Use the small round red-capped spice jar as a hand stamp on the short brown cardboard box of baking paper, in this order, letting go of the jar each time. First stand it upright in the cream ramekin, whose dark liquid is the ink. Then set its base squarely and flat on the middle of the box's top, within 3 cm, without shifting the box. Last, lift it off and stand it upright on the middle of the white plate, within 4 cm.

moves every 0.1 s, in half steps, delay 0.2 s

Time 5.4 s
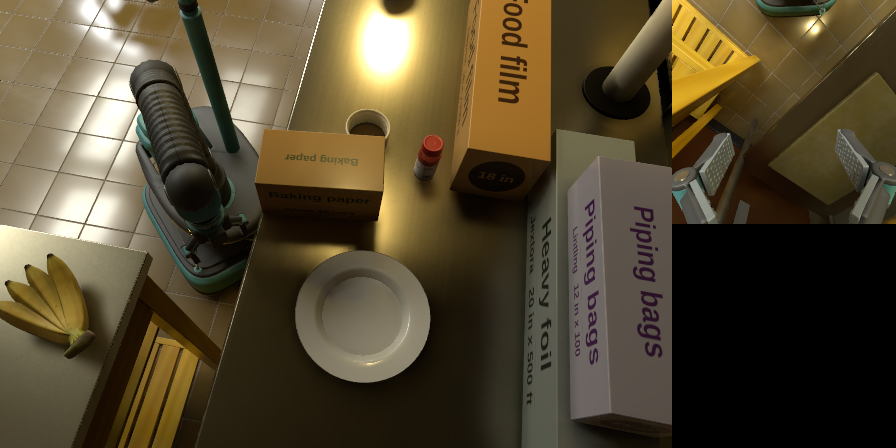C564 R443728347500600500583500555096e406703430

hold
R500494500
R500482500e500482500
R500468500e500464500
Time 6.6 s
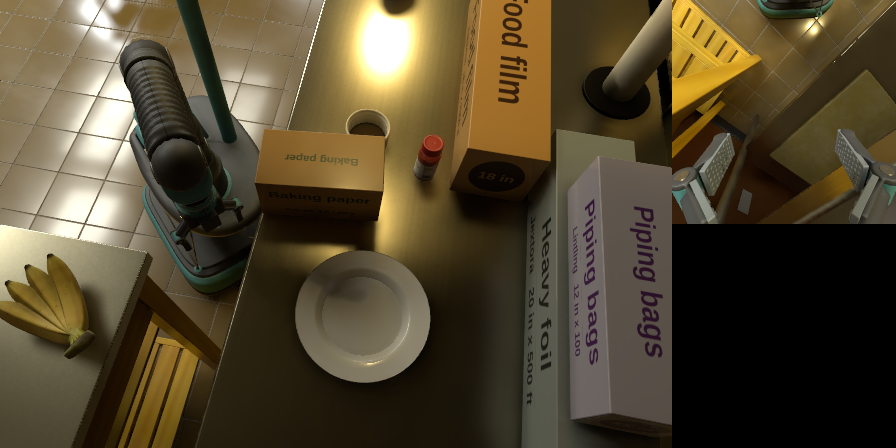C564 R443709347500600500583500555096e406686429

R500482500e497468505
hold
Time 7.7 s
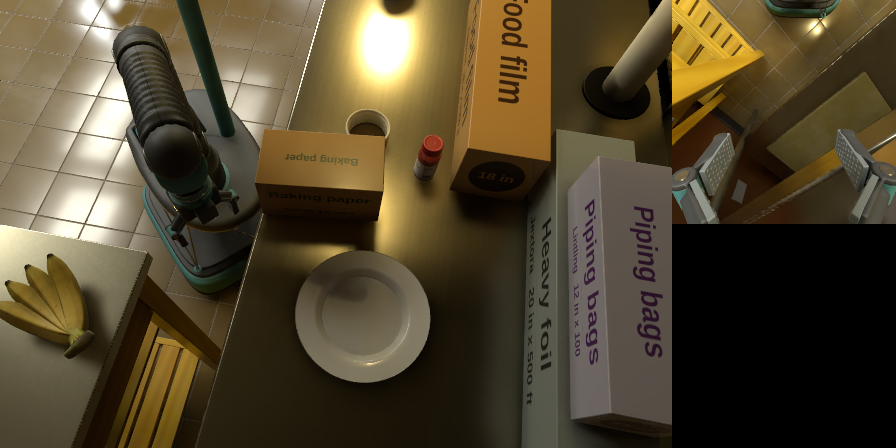C564 R442701346500600496575503566096e406680429

R509456478485440505500
R516456478483440506500
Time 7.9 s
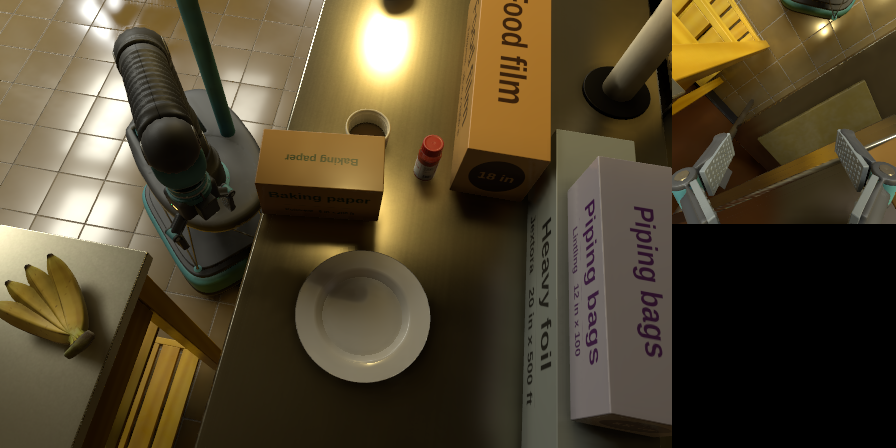C564 R443697344500600492560507579096e407681427

R522458478483440506500
R528458478483440506500
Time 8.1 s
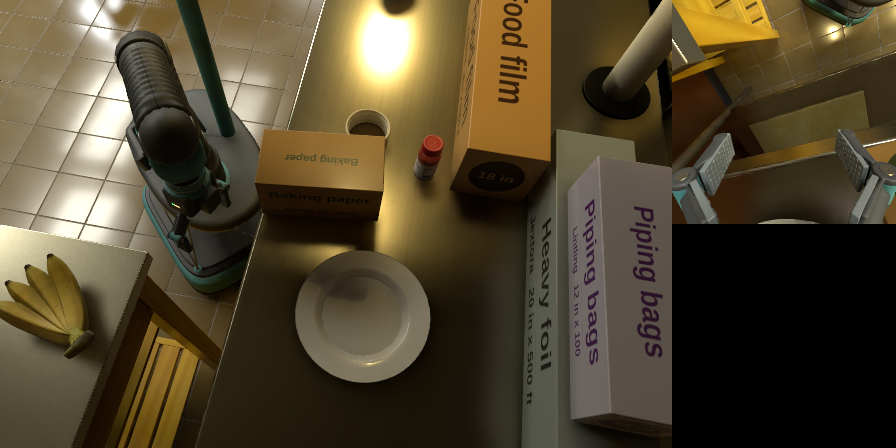C564 R444692341500599486541513590096e408681426

R533458478482440508500
R535458480482440508500
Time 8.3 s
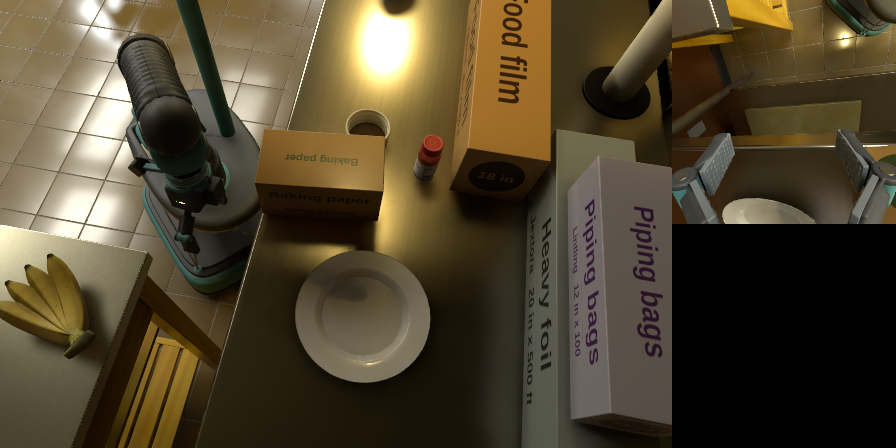C564 R447688339502598480520519596096e410682423

R536458482480440509500
R539458485479440511500
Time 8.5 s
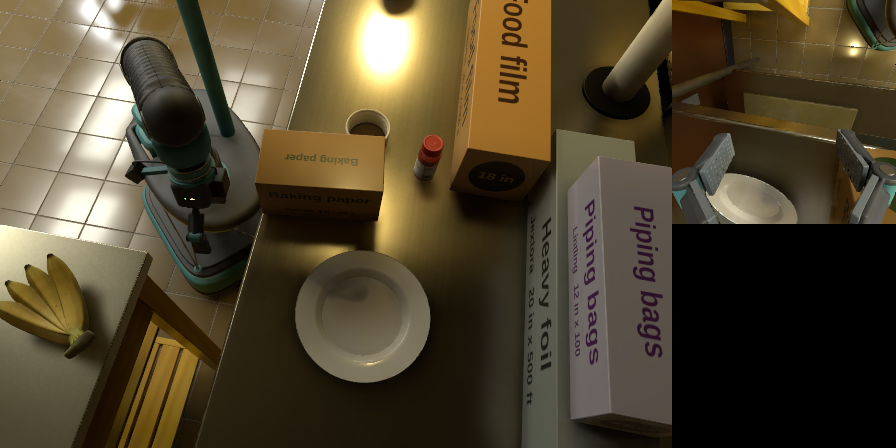C564 R449684337503597476504524597096e411682422

R542460486479442511500
R546460487479442511500
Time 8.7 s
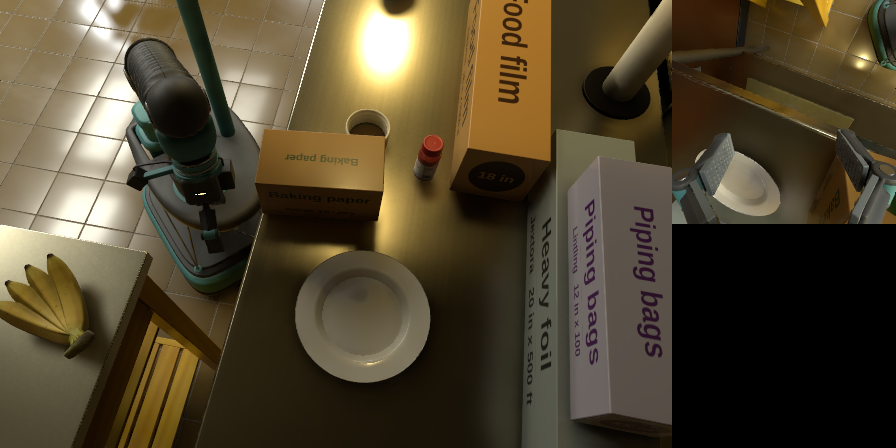C564 R454679335507595469476532592096e414683419

R549460490477442512500
R558462495475444513500
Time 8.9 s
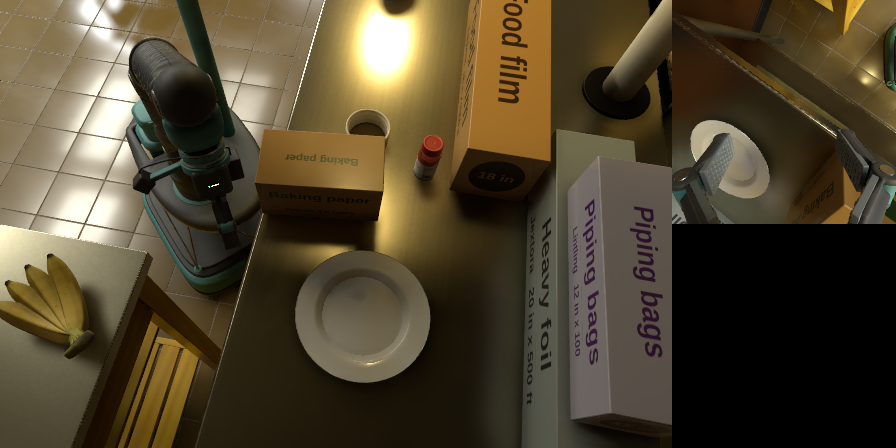C564 R459675334510592463456537582096e416684417

R563464504475444513500
R570466514475444515500
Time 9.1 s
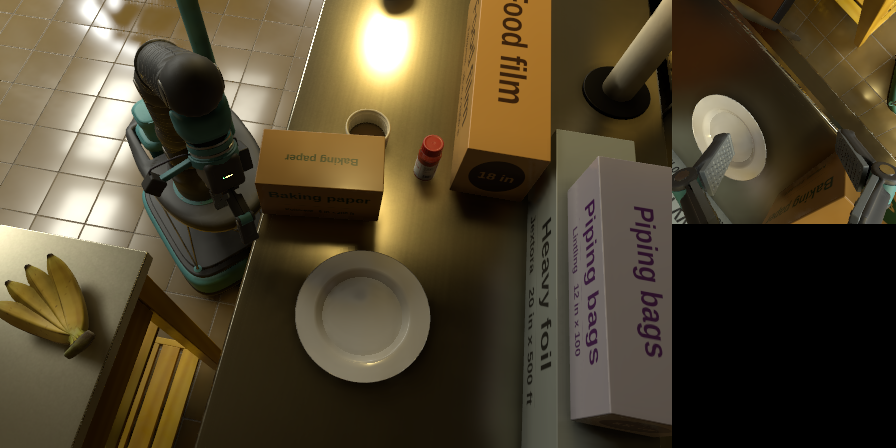C564 R464670333514590458438541567096e419685415

R576468525475444515500
R586472536475444515500
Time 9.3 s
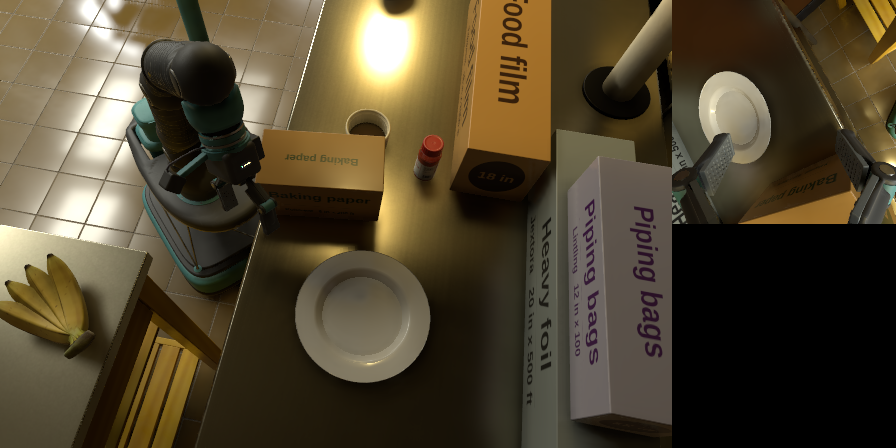C564 R471667334519586453424543549096e422686415

R590472548475444515500
R598480558476444517500
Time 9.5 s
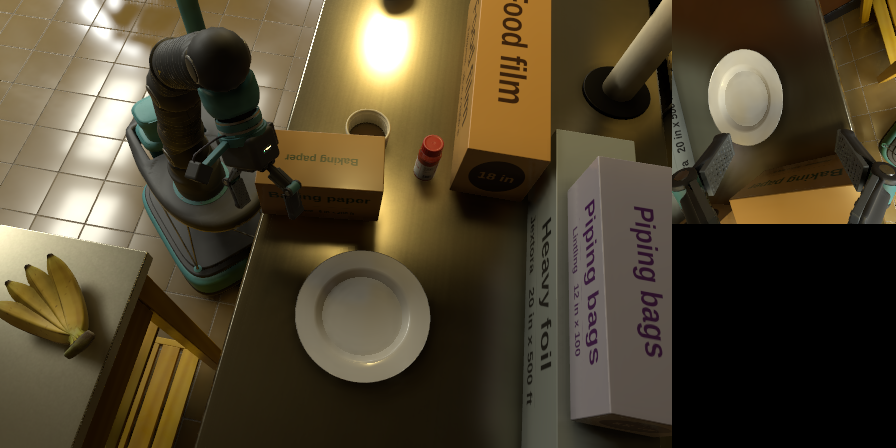C564 R480664337524583450414542528096e425686416

R600486565476444517500
R604494570476446517500
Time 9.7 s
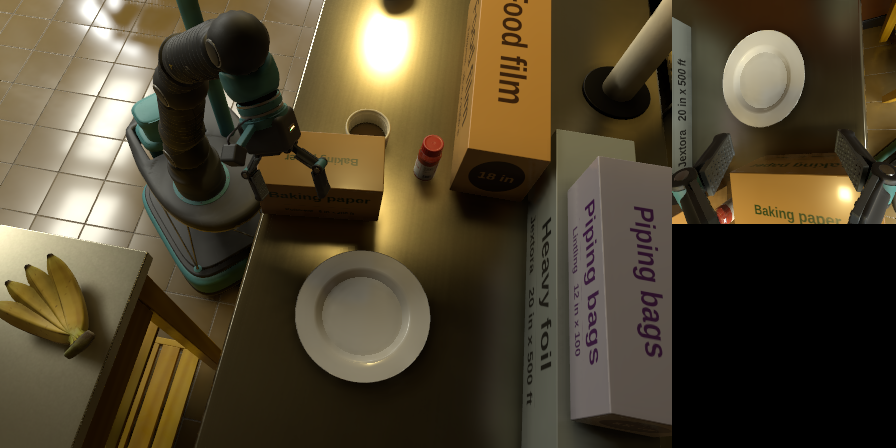C564 R489661342529580448408538506096e428687418

R607502574478448516500
R605512574480450515500
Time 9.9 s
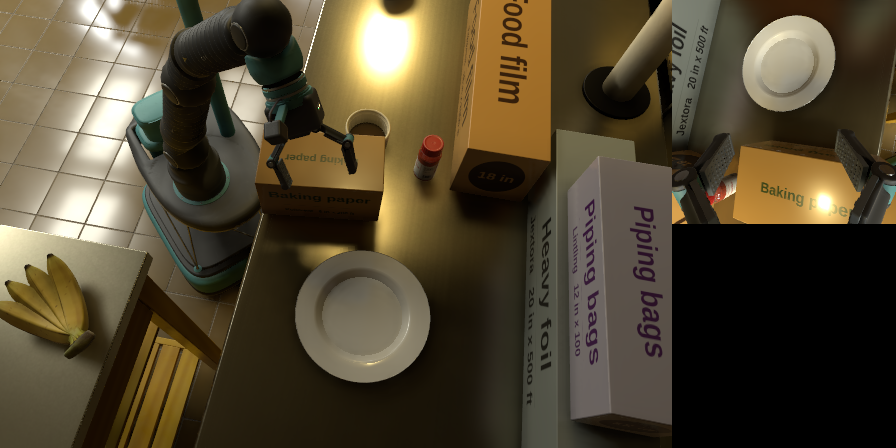C564 R500660349535577447406531484096e431687421

R599516574482452515500
R589518571482458515500
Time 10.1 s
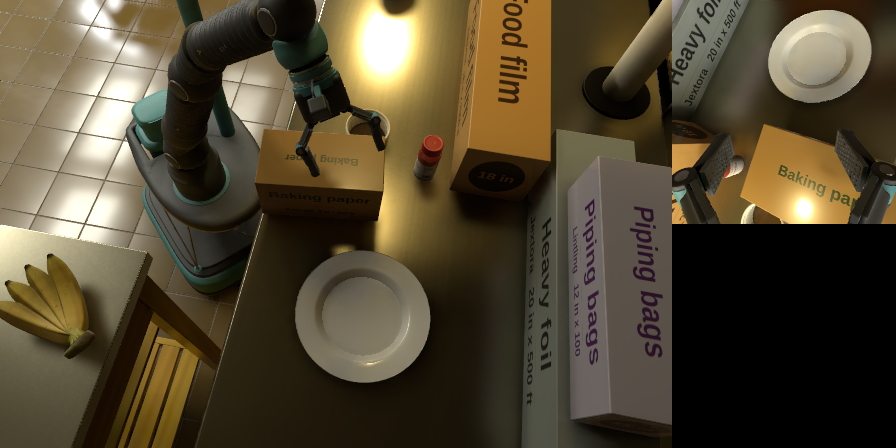C564 R512660357540576448409523465096e434687424

R581520565483464512500
R568524557489470510500
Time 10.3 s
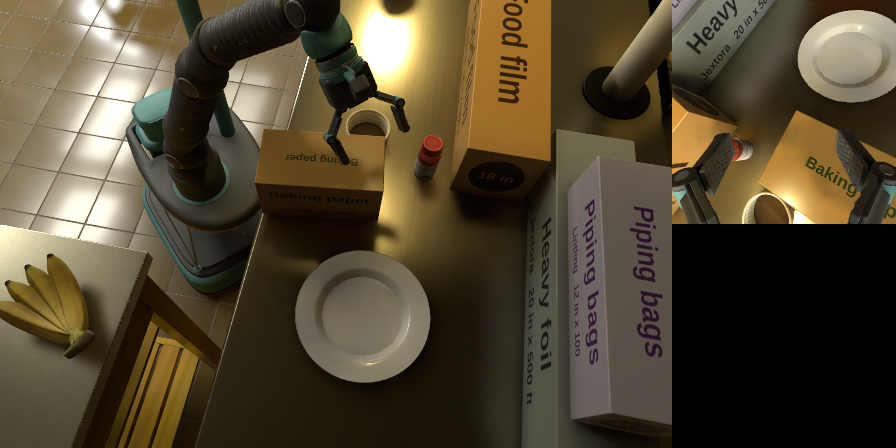C564 R522662365544574450416515448096e437688426

R556524548491474510500
R547526539492478509500
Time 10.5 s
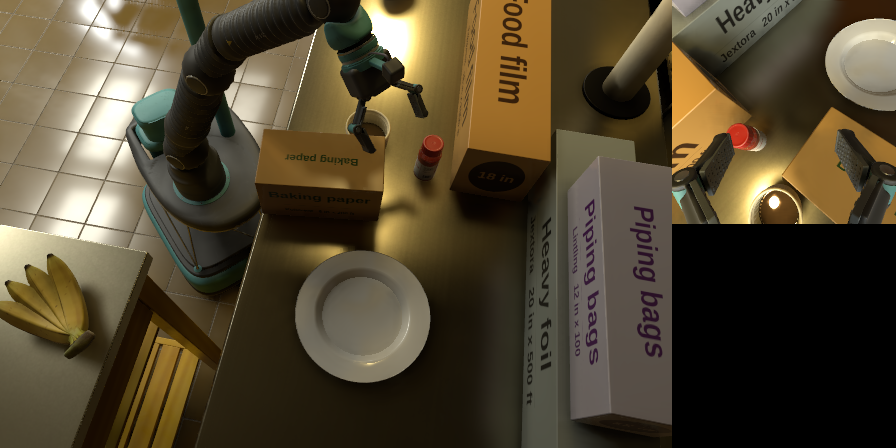C564 R530664372547573451422508438096e439688429

R534524533496484508500
R518514517499492504500
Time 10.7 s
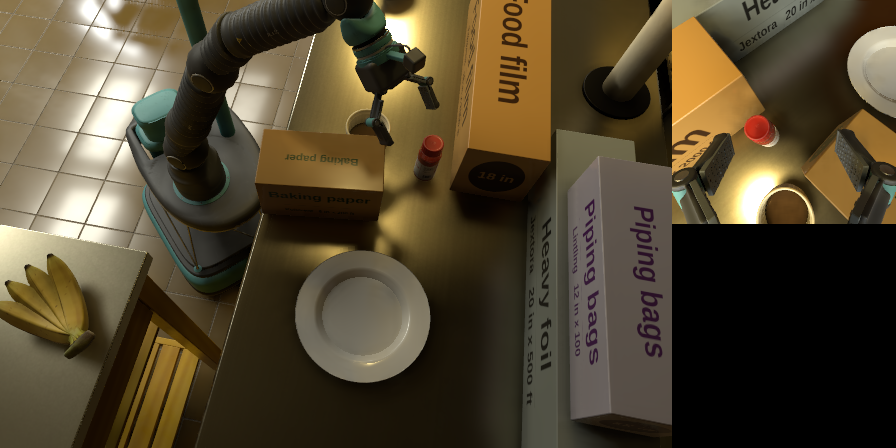C564 R536667377548574452428503431096e440689430

R506504506
hold
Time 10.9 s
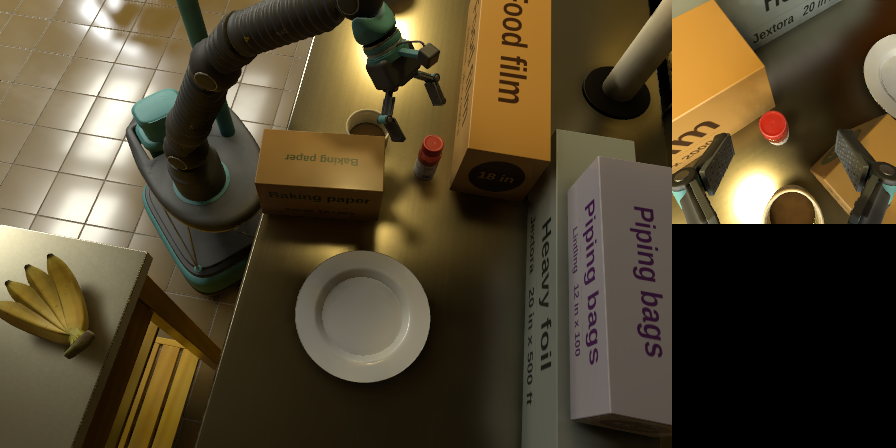C564 R539670380548574454431500427096e441689431

hold
hold
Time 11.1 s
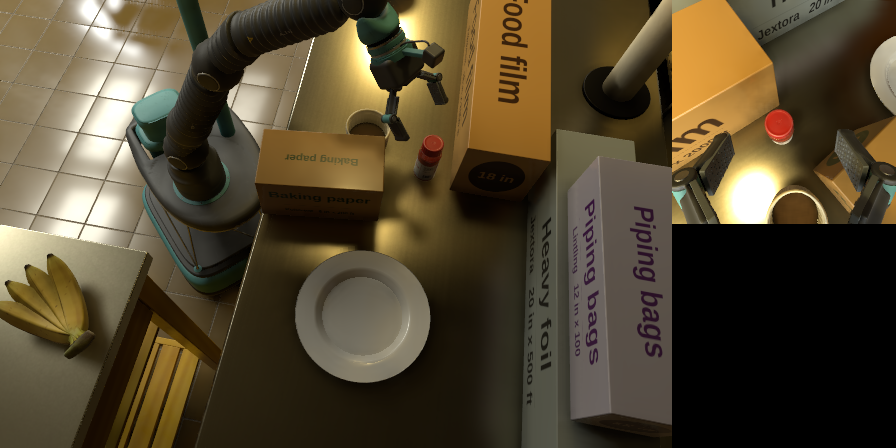C564 R539670381548575454432500427096e441689431

R511518494
R520536489500498500500
R525548487500496500500
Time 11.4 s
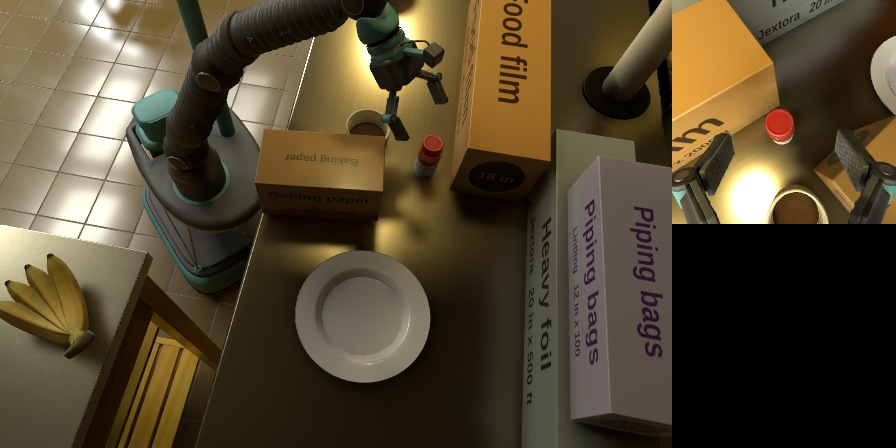C564 R539670380549574454432500427096e441689431

R521548489
R519548487
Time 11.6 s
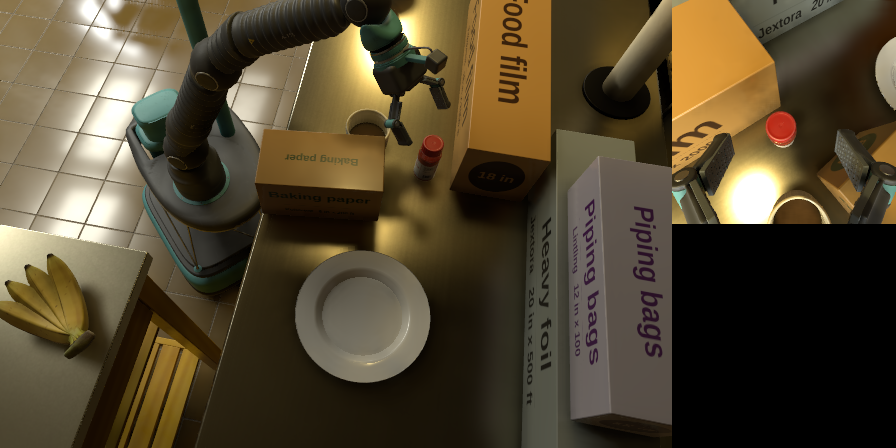C564 R541674379549575455432500427096e440689431

R515544489
R509536490
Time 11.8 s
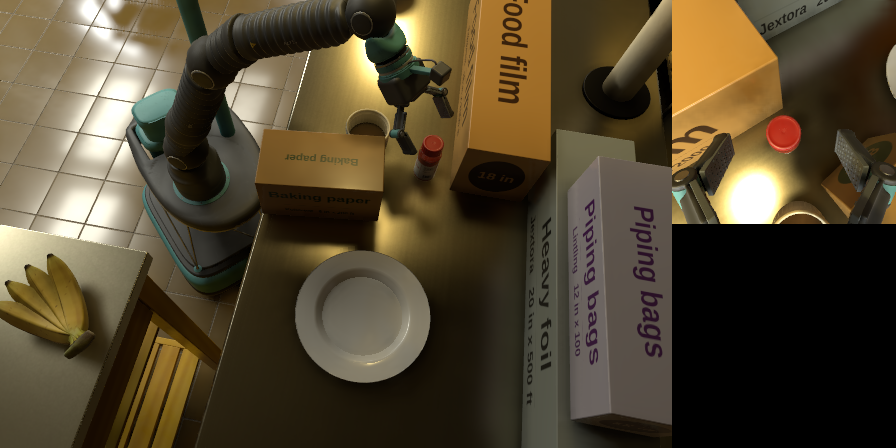C564 R545680378549575455433500426096e438688431

R506532492
R502526493
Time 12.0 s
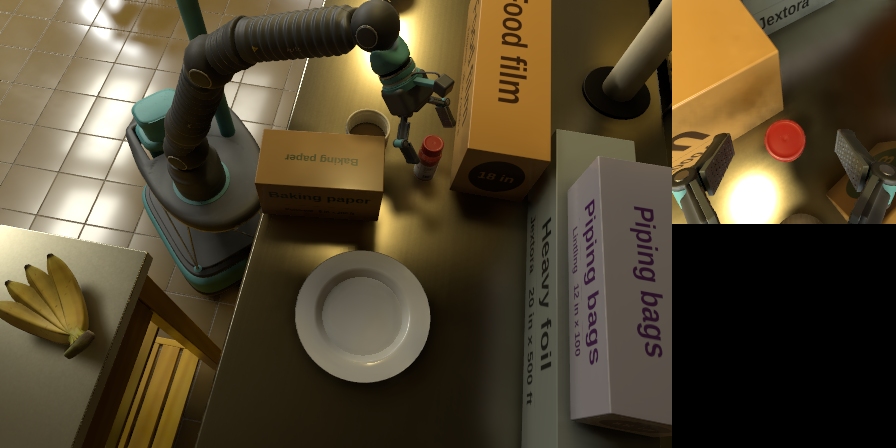C564 R546685377549574455433500426096e437687432

R503520495
R501510497
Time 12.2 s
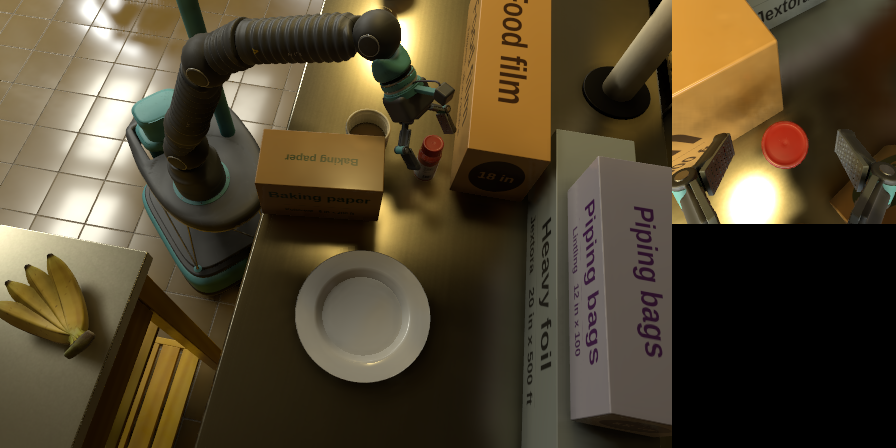C564 R546688376549574455433500426096e436687432

hold
hold
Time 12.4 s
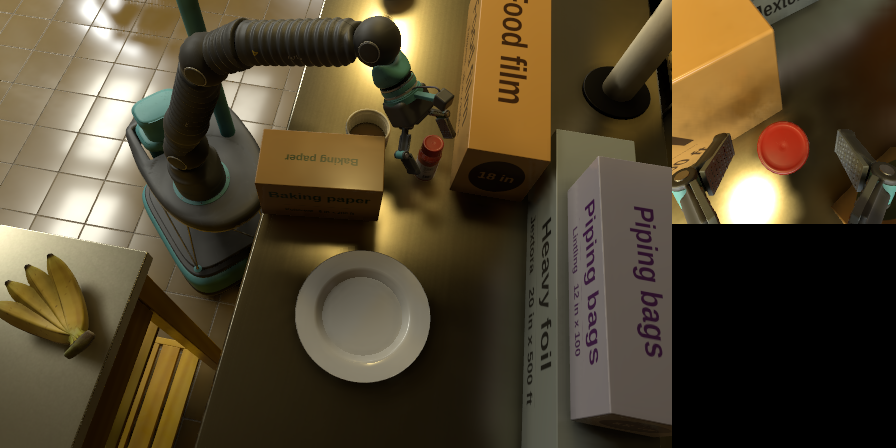C564 R547690376549574455433500426096e436686432

hold
R500500500500500500460
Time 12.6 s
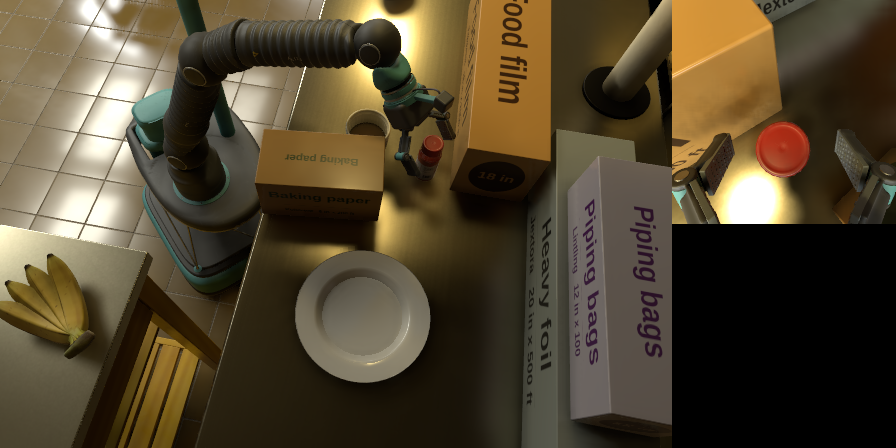C564 R547690376549574455433500426096e436686432

R500500500500500500460
R500500500500500500460
R500498500500500500460
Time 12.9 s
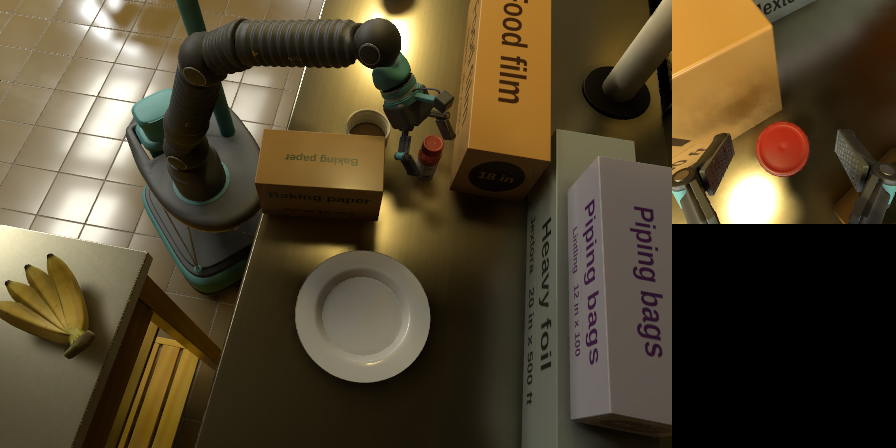C564 R547690376549574455433500426096e436686432

R500498500500500500460
R498500501500500500471
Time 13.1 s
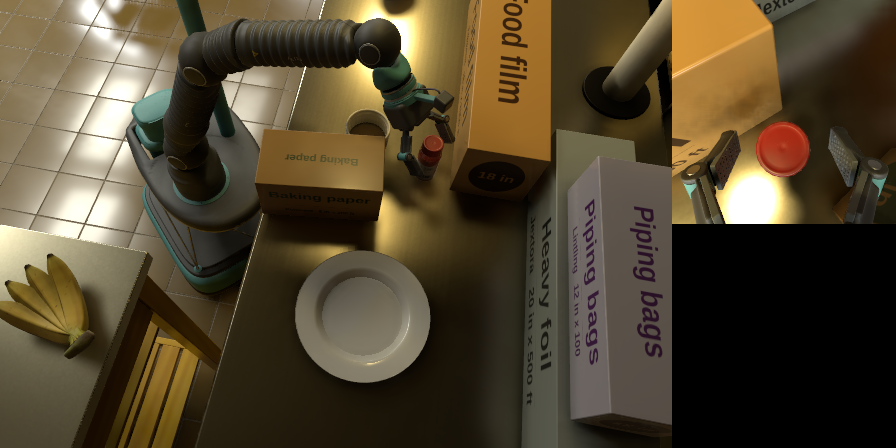C564 R547690376549574455433500426069e436686432

hold
hold
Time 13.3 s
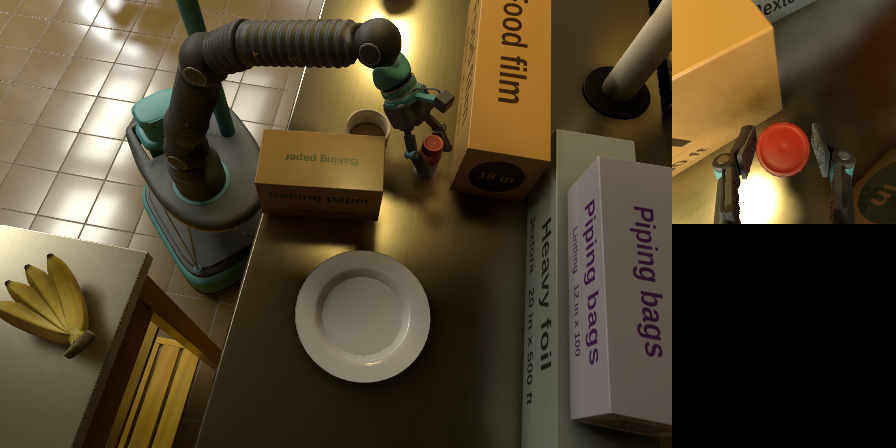C564 R547690376549574455433500426054e436686432

hold
hold
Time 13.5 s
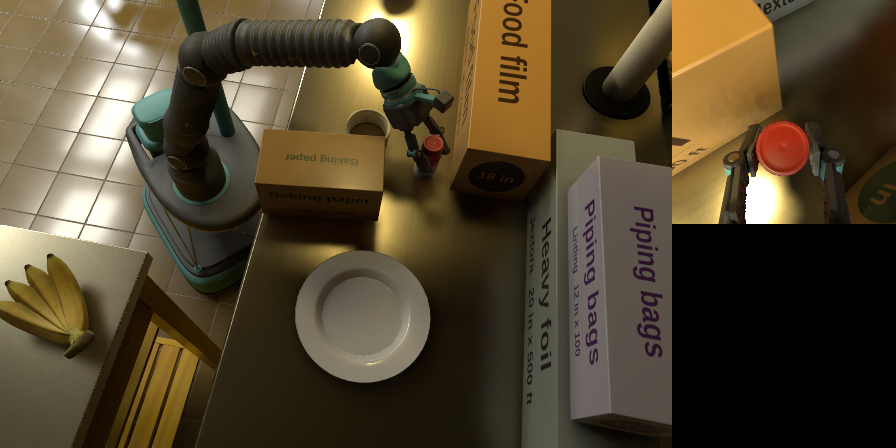C564 R547690376549574455433500426041e435686432

R500496500
R500476500
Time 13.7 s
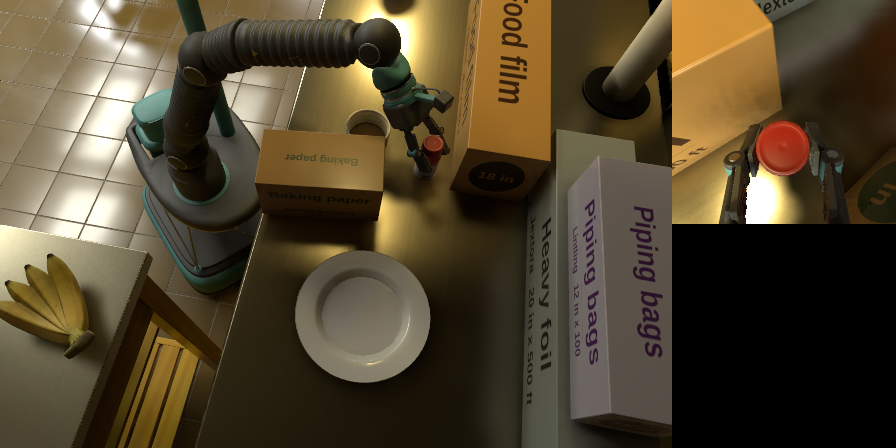C564 R547690376549574455433500426041e435686432

R499454503
R489440516500502500500
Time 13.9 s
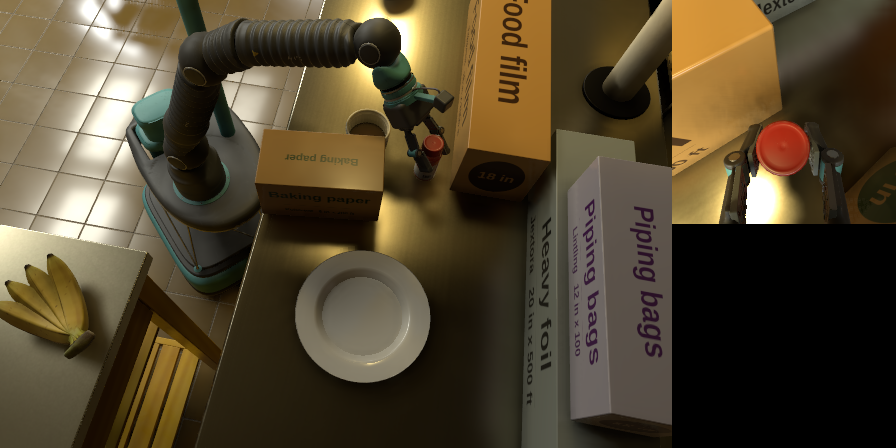C564 R547688376549574455433500426041e436687432

R478436535500504500500
R464436555500506500500
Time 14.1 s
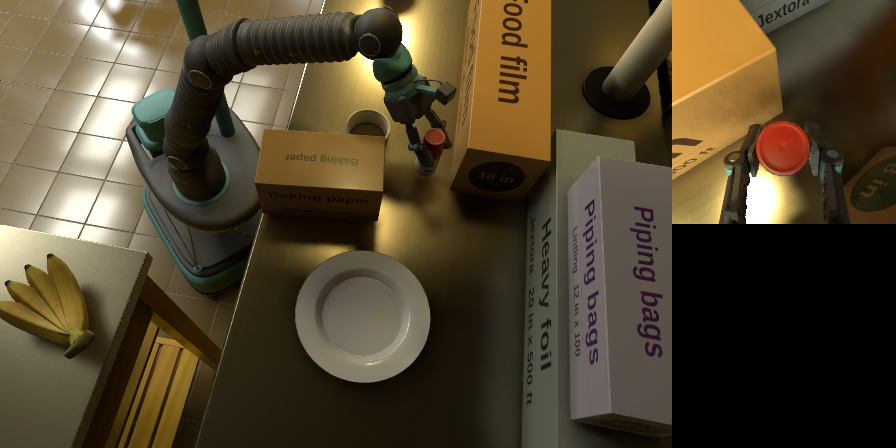C564 R546682377549575455433500426041e439688431

R455446568500508500500
R449454574500510500500
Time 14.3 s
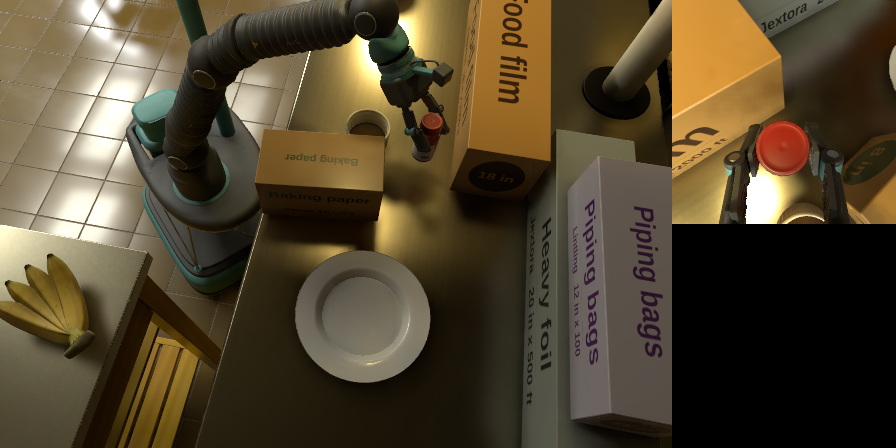C564 R542675382548575454431500428041e439688433

R448462570500510500500
R449476549500512500500
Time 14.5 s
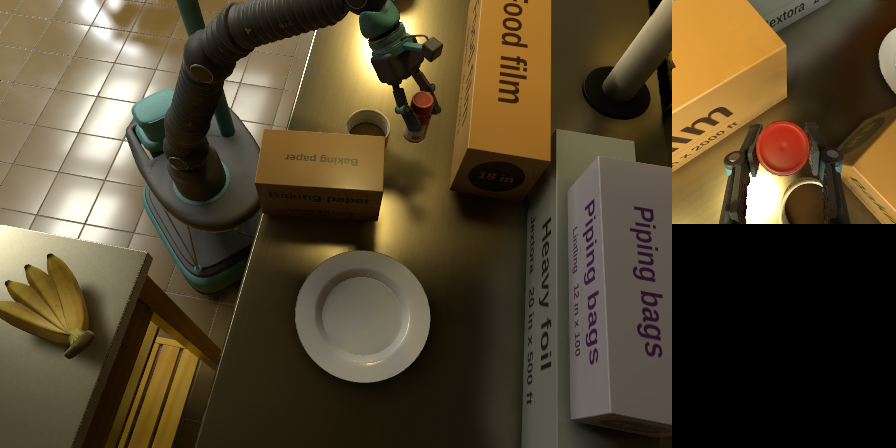C564 R537670390547574452429500430041e436686436

R446488527500514500500
R449506505500516500500
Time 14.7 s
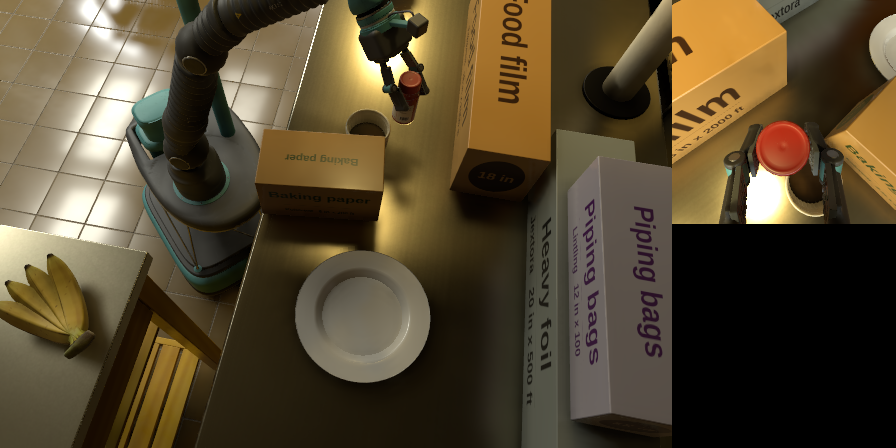C564 R532667396545574450426500433041e431684439

R451516491500516500500
R457522491501514502500
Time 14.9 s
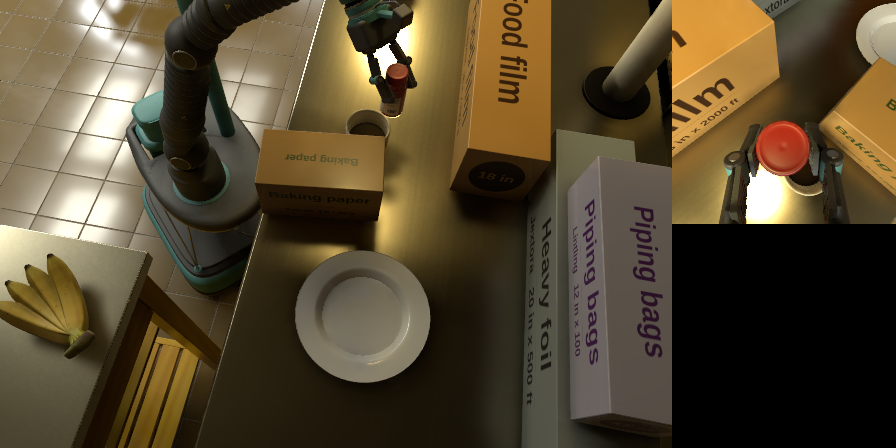C564 R526668397542574447422500438041e425682441

R463520498501512502500
R479512501
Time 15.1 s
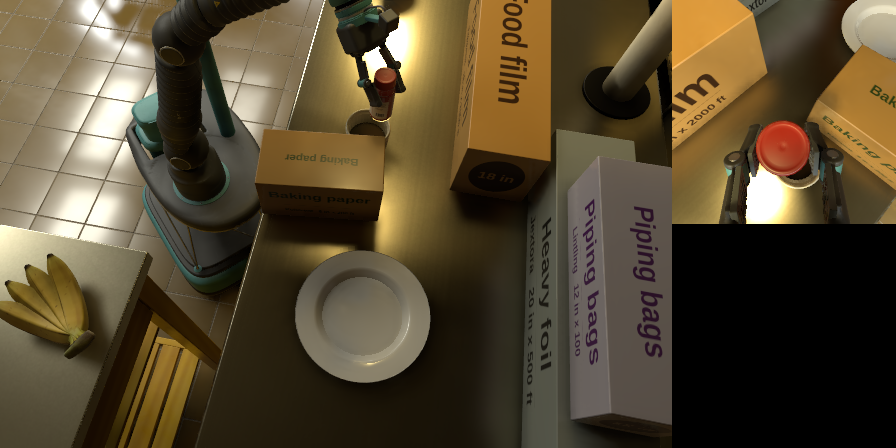C564 R521670396539574445419500442041e420681441

hold
hold
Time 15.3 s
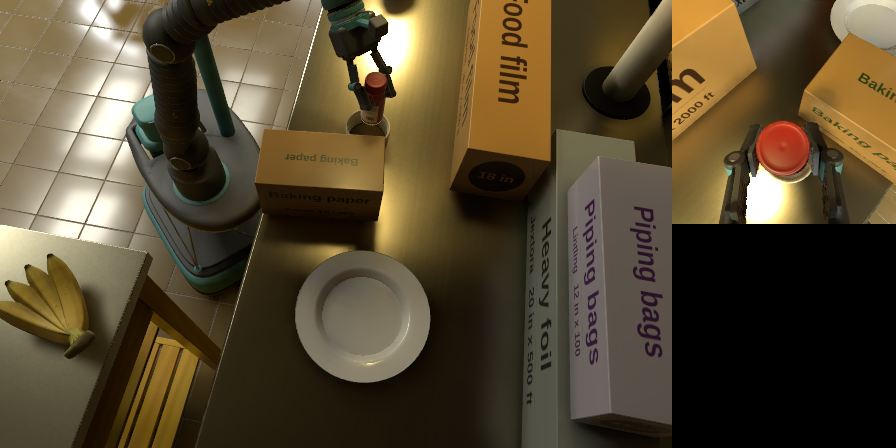C564 R519672396537574444417500444041e417680442

hold
R499518498
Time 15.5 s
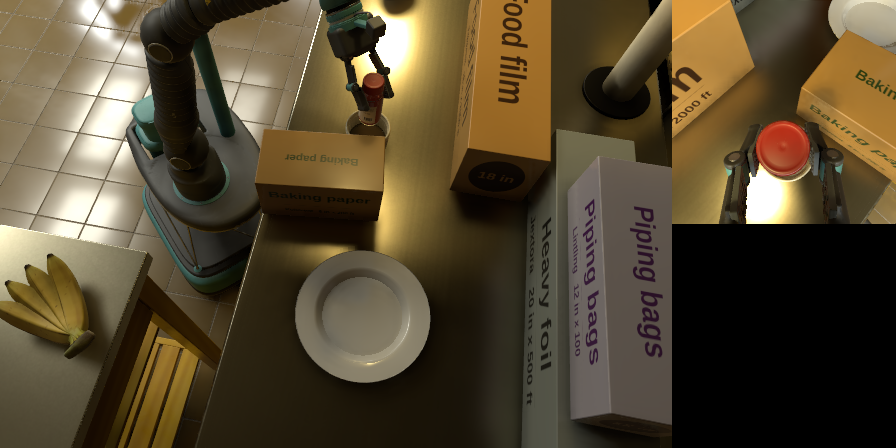C564 R519672396537574444417500444041e417681442

R499536498
R498544501
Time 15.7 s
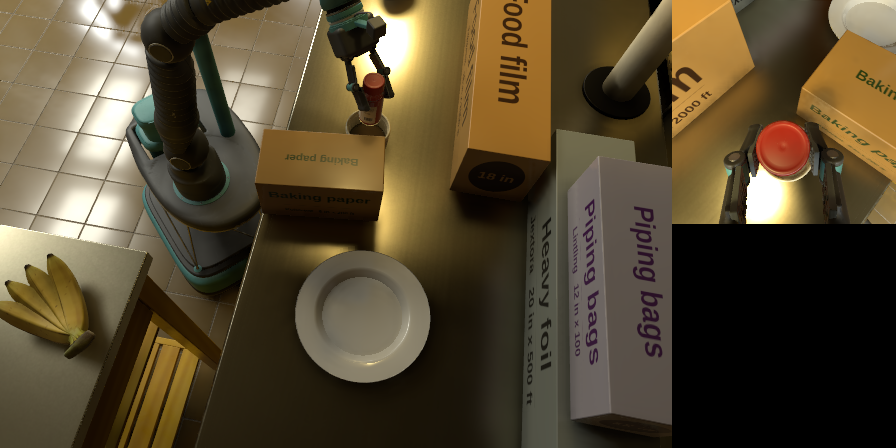C564 R519673395537574444417500444041e416680442

R499540503
R500536500
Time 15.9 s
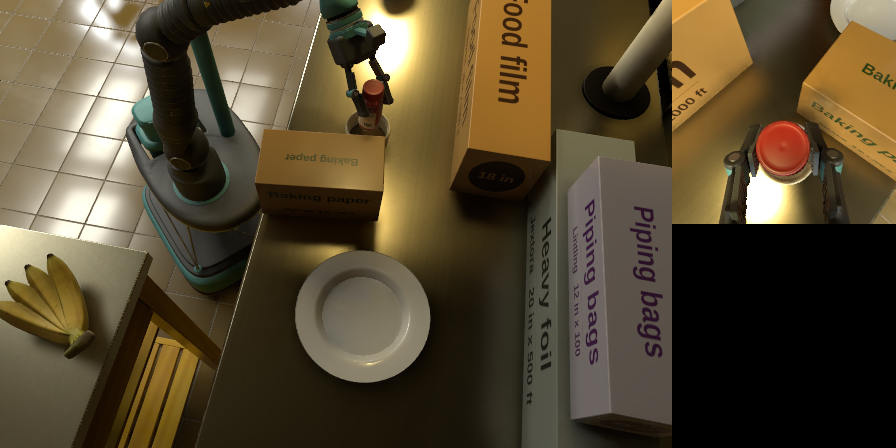C564 R519678395537574444417499444041e413680443

R500532500
R498528501
